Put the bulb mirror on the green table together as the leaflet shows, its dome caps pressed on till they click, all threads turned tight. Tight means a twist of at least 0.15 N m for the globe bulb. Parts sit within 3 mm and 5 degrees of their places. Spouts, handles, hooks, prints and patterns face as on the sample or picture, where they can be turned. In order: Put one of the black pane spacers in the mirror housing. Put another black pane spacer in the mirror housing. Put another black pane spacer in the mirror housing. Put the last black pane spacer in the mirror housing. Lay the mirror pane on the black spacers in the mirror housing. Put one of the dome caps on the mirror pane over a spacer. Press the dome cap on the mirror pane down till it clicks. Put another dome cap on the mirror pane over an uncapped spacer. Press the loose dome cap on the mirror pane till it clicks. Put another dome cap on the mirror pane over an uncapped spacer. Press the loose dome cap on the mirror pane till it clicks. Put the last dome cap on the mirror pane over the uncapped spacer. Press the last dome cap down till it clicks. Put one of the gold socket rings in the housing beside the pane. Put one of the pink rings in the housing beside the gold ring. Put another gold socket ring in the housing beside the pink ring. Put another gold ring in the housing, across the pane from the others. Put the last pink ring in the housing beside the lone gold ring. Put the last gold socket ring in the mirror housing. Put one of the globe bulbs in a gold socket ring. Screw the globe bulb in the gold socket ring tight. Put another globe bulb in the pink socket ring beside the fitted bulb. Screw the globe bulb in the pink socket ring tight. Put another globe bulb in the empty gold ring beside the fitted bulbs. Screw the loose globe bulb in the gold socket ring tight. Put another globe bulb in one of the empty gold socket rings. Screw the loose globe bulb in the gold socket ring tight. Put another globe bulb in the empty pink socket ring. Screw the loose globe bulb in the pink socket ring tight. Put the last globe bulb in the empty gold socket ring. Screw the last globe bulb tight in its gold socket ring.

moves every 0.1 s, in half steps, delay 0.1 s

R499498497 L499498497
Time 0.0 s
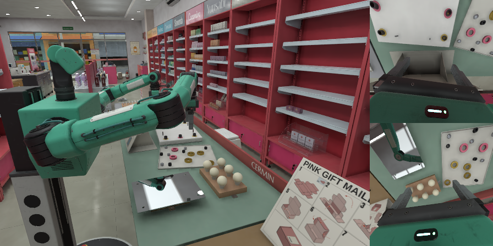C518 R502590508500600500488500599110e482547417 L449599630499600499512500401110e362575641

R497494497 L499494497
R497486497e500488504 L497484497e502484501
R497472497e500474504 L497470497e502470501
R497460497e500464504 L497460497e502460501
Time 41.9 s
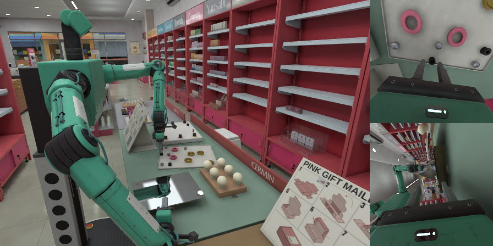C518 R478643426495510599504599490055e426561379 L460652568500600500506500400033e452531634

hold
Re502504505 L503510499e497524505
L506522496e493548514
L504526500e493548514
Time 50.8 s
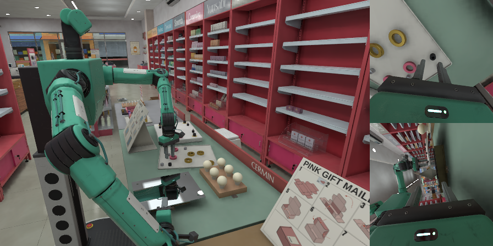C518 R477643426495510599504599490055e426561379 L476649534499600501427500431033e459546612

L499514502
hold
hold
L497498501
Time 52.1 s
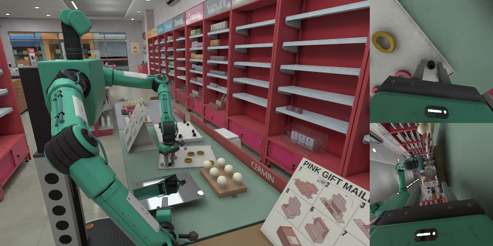C518 R477643426495510599504599490055e426561379 L476658534499600500427500431033e459552609

hold
L499498502500500500494
L497498501
L497498501500500500494
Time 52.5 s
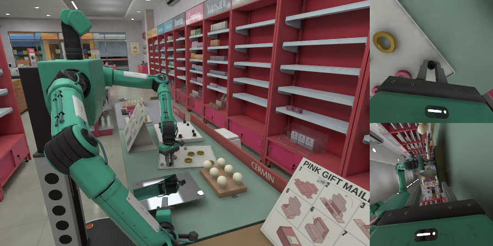C518 R477643426495510599504599490055e426561379 L476658534499600500427500431021e459552610

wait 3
L497498501500500500494
hold
hold
L498478504
L497452505
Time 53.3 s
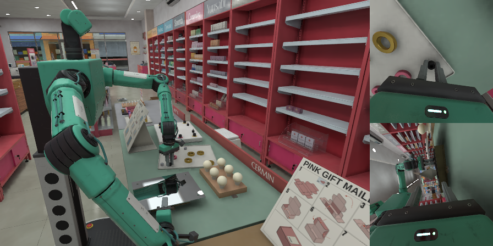C518 R478643426495510599504599490055e426561379 L476657534499600500427500431019e459551610

L498426514e501446521
L496412527
L498410552
L496424575
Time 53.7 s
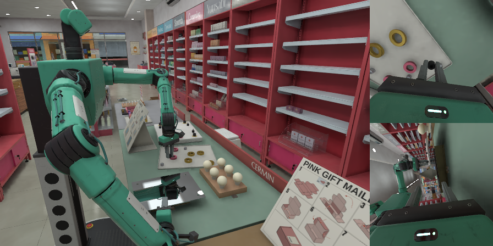C518 R477643426495510599504599490055e426561379 L476639540500600500427500431019e458538619

L498448594e469458580
L497470605e462466586
L497486609e456482585
Re505502504 L497496611e455488583
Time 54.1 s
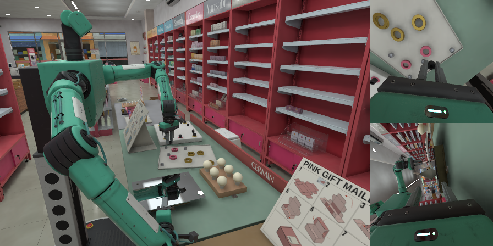C518 R478642426495510599504599490055e426561378 L476631559499600500427499431019e449530638

L491504613e447492579
L489500612
L481502611
L478498609
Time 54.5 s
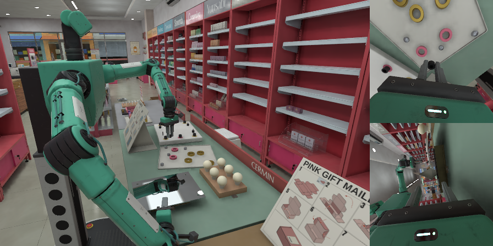C518 R477643426495510599504599490055e425561378 L474632583499600500427499431019e436529656

L470502607e422516576
L466502606e414520575
L462502608e411506567
L462502606e408514559
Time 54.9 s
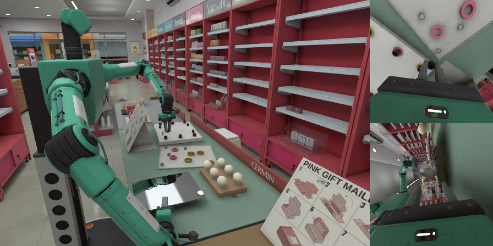C518 R477643426495510599504599490055e426561379 L466632609499600500427499431019e417531673

L465502603e403520556
L466508601
L470518588501500498500
L475530568
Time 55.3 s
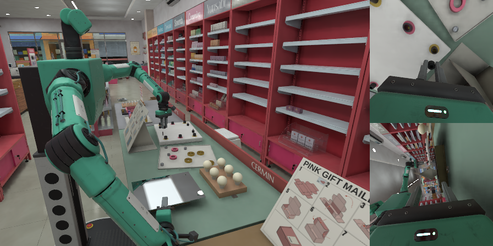C518 R477643426495510599504599490055e426561379 L460634628499600500427499431019e397535683

L484534543
L492534523
L496522509
hold
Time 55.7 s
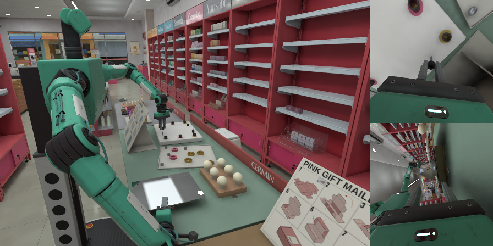C518 R477643426495510599504599490055e426561379 L457641637499600500427500431019e394537684

hold
hold
L499504497
L500512496
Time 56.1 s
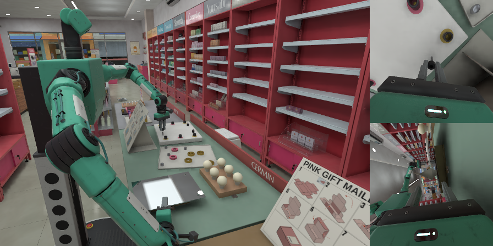C518 R477643426495510599504599490055e426561379 L457642636500600500427500431019e394537684

L499516497
L498520499
L498526499
L498528499
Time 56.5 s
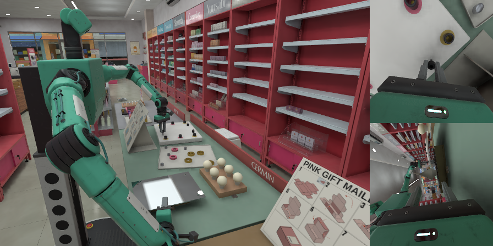C518 R477643426495510599504599490055e426561379 L457646636500600500427500431019e396539683

L497524501
L499518502
L497510501
hold
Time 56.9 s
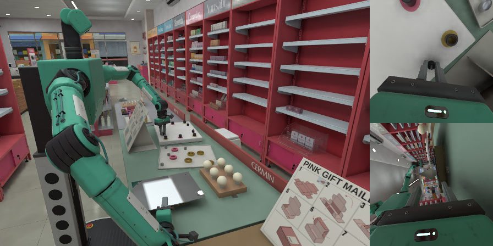C518 R477643426495510599504599490055e426561379 L457651636500600500427500431019e398541682

hold
R499502517 L497500501500500500511
R499506535 L497498501
R498506541 L497482501
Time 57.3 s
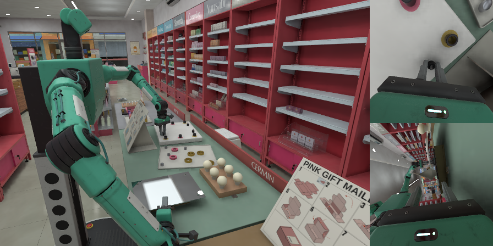C518 R478644429495510599504599490055e426562379 L457651636500600500427500431030e398541682

R496504538 L497462501
R495502533 L499436502
R496502531 L501418507
R497500530 L504416529500496500500
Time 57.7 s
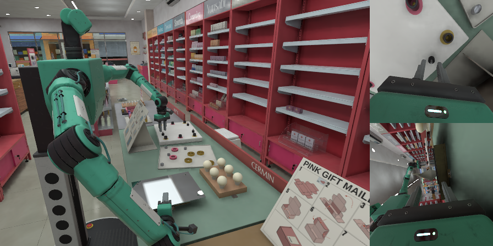C518 R477645438495510599504599490055e427562380 L457636637500600500427500431030e392537684

R496500527 L511428552500492500500
R497500516 L518452575500486500500
R497498505500500500481 L524472591500484500500e479488503
L525484598500484500500
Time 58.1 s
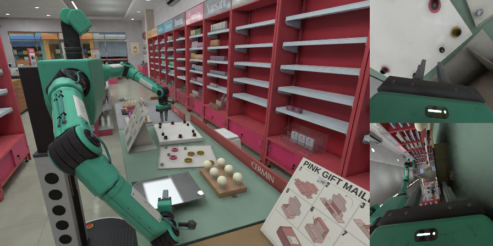C518 R477645441495510599504599490036e427563380 L462627654500600500435500424030e384534687

R500498500500500500473 L526486596500482500503
L522486590502484501500
R497498501500500500482 L521488583502486501500
L514492564500488500500
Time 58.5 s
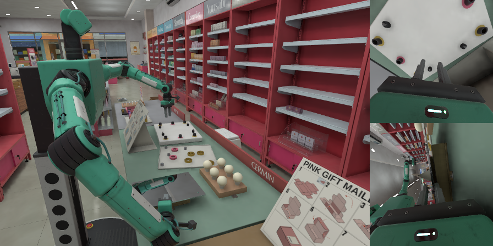C518 R477645441495510599503599490004e427563380 L467624673499600500444499417033e382534687

L508494544500492500500
L503494521501496498500
hold
L497498501
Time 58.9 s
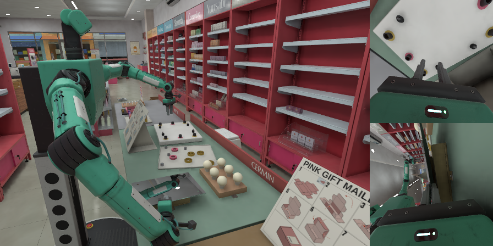C518 R477645441495510599503599490004e427563380 L468623677500600500446500416033e382534687

hold
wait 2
R497496501
R497494501
hold
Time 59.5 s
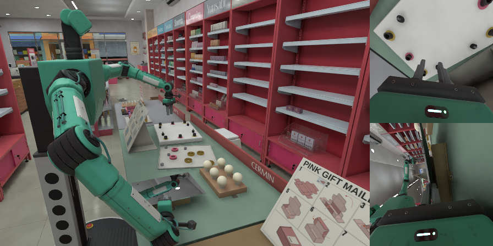C518 R477645441495511599503599489004e427562379 L468623677500600500446500416033e382534687

hold
hold
R497480501
R498464504
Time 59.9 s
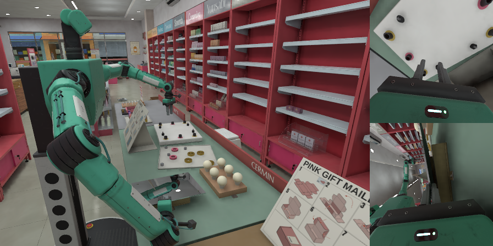C518 R477643441495512599503599488004e426561379 L468623677500600500446500416033e382534687

R501448507
R502442510
R504446511
R504456511
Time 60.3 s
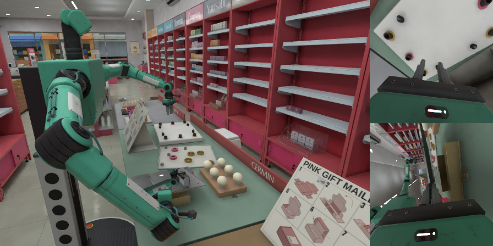C518 R478634442495512599504599488004e422555376 L468623677500600500446500416033e382534687

R499474506
hold
hold
hold
R505488518
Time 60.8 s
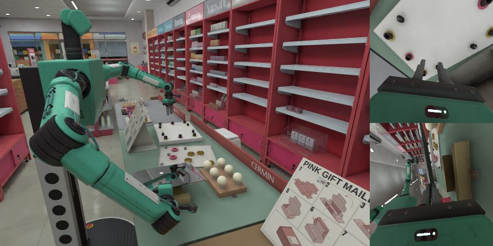C518 R478631443495512599504599488004e421554375 L468623677500600500446500416033e382534687

R513480539506500501500e518500508
R521470563
R527464579507498499500
R529460589
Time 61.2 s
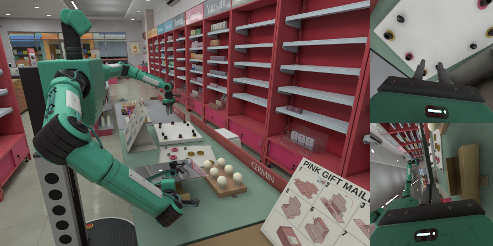C518 R482627453495511599503599489004e425553376 L468623677500600500446500416033e382534687

R529460593
R529466598504500500500 L498498499
R528472599
R526480600504502500500e547514531
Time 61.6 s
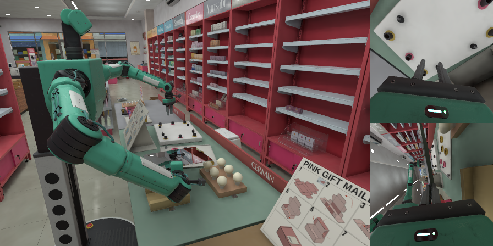C518 R490620476496511599504599489004e432556381 L468623677500600500446500416033e382534687

R524486604504504500500
R522494603503502499500
R520496604503502499500
R520496604503504499500
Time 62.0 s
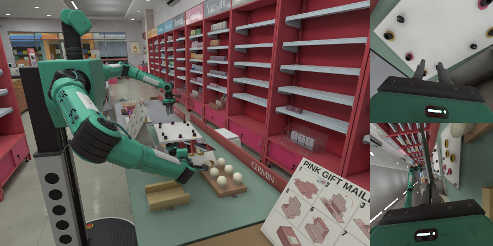C518 R495620496498513599504599487004e442560389 L468624677500600500446500416033e382534687

R520496604
R520496604504502500500
R520498604504504500500e554526565
R518498603503504499500e552526568
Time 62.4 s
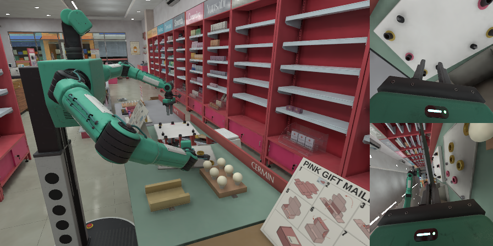C518 R500620519501514599503599486004e453566401 L468624677500600500446500416033e382534687

R518496603503502499500e545530570
R512498605503502499500e540536574
R506500605503504499500e535536576
R497500605e532538579
